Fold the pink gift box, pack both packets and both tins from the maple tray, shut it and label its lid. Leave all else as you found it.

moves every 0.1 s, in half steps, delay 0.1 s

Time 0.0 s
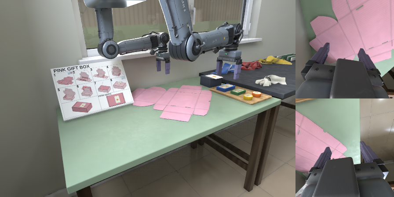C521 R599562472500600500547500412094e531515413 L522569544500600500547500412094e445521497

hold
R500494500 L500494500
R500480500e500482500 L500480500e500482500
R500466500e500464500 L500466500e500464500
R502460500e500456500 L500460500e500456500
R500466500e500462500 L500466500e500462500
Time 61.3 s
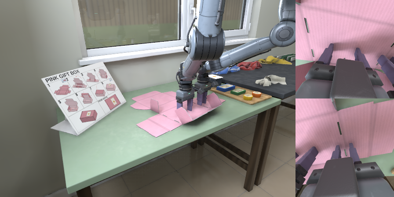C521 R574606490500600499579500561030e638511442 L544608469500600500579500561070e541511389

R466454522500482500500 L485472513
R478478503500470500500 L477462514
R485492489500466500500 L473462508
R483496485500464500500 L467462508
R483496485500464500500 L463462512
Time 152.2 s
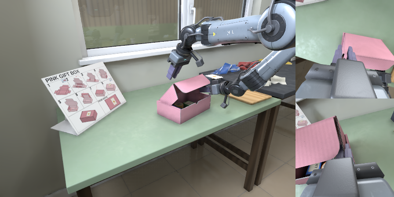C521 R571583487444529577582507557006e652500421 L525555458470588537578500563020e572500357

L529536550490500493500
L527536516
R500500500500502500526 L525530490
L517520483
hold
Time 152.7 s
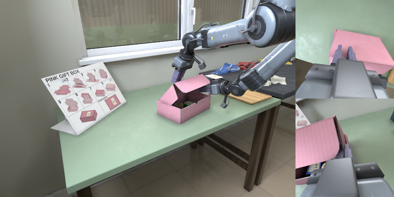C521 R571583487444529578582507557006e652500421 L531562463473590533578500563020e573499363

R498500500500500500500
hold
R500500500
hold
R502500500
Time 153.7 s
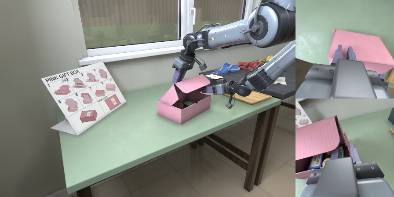C521 R577581480443529577581506558032e662499416 L531563463473590533578500563020e573499363

R536484446500500498500
R528488444492500495488
R513490457485498487500
R500492476477496478500
R493492485474496476500
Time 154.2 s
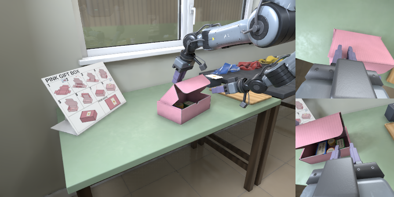C521 R583577468445542572581504559032e675496409 L531563463473590533578500563020e573499363

R493494483474496476500
R495494482474494476500
R495492482474494474500
R497492484474496474500
R495494484475496478500
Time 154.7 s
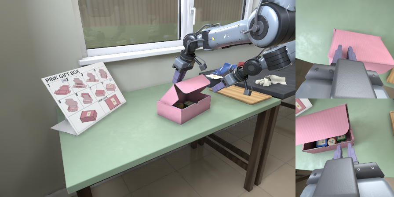C521 R581575463456570556578500562020e679495408 L531563463473590533578500563020e573499363

R497496490483498487500
R500498496
R502500498500500498500
hold
hold
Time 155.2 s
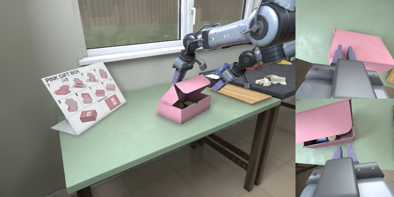C521 R581575462460577550578500563020e678495408 L531563463473590533578500563020e573499363

L507510492
R498502502 L513520485
R496506506 L515528479
R489508513 L513526481
R480514523 L509516491
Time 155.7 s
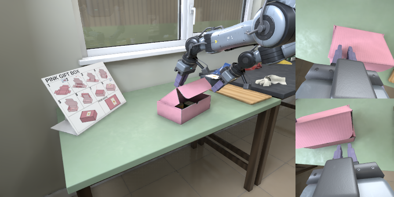C521 R580576463460577550578500563020e677496409 L534567459473590533578500563020e576499360

R474520532
R474524536 L500504498
R474524532 L502506496
R480522523 L504510494
R489516513 L507514492
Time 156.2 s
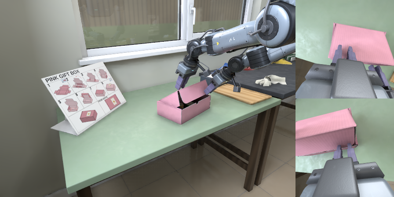C521 R573582472460577550578500563020e668498414 L535569459473590533578500563020e576499359

R498514504 L509522491
R500512500 L511528489
R500510498 L509532489
R504506496 L509536489
R513496485 L509540489
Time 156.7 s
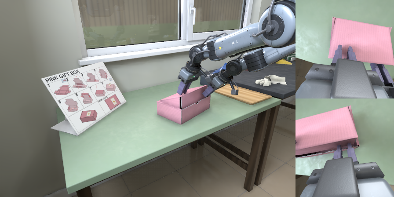C521 R573585472460577550578500563020e667499415 L537577456473590533578500563020e578499358

R524486472e533494488 L507542490
R535476458e546488479 L505542492
R537468456 L502538496
R522478469 L502528498
L500520498
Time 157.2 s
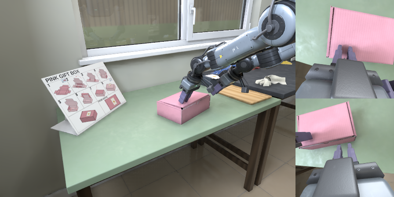C521 R580579463460577550578500563020e675496410 L538586454473590533578500563020e578499359

L500512500
L500508500
L500506500
L500506500
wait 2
R513494519511490493500
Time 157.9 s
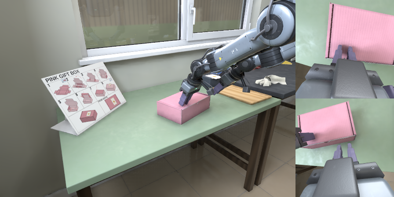C521 R580579463460577550578500563020e676496410 L538589454473590533578500563020e578499361

R526490538521480485500
R531488546523476482500
R529486544523476482500
R529486544525478482500
R529488542525478482500
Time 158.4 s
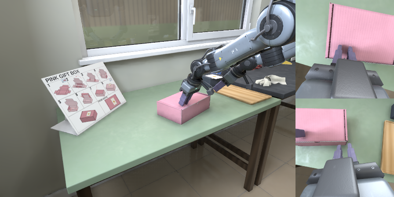C521 R587576473460572557563477574020e683496419 L538589454473591533578500563020e578499361

R527488542523476482500
R527488546523476482500
R521490546525478484500
R517494543525478484524 L498500500
R513496545523478482500 L495474492
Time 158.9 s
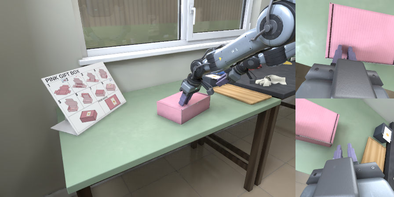C521 R594573485459565564540450577020e690495429 L538588454473591533578500563020e578499361

R507500547523476482500 L487446481498502500500
R499504546523476482500 L482450473496514498500
R495506550525478482500 L478468468494526500500
R491508549525478482500 L476476464492530499500
R489510547523476482500 L478478466492532499500
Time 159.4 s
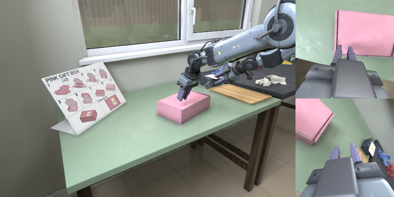C521 R594574498455557569513428568044e688495440 L534578448478592533585502552020e576499349

R489510549523478484500 L480480467492532499500
R489510549523478484500 L478480466492530499500
R489510547523476482500 L476480464492530497500
R489510549523476482500 L478482466492530497500
R489510549523478482500 L489488479496518500500
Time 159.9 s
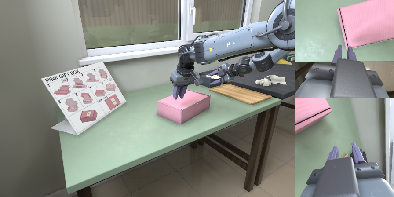C521 R591576510449550570488415552044e684494448 L529573439487594531596504528020e573499343

R489510545523480484500
R494506528515486491500
L500500502500500500500
hold
hold
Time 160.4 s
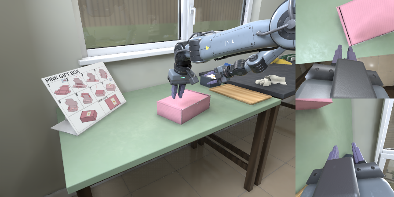C521 R589578519444545569472411535044e680494455 L527571437490595530598504519020e573499342

B501499499
B505492491
B513480476
L504500506 B520467461
B525458451
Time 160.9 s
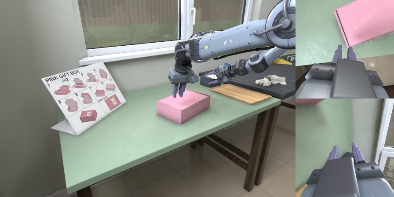C521 R597578526448545572474411537044e687494459 L532572446491595530599504515020e574499353

R504500504500500498500 B527455446
B526458449
B521465458
B514477472
B505490488
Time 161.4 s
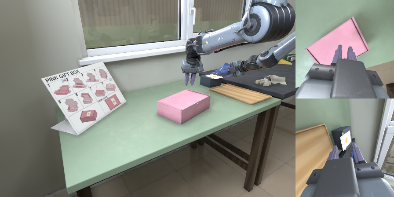C521 R634578552462545580480411541044e708494468 L555571486497595532600504497020e578499383

hold
hold
hold
hold
hold
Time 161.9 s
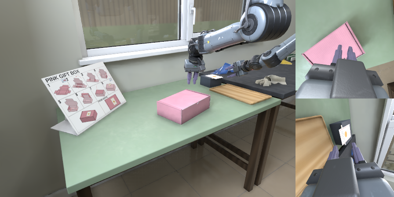C521 R636578552463546581481411541044e708494468 L556572486497595532600504496020e579499383

hold
hold
R484524525
R469546550
R460542557500502502500
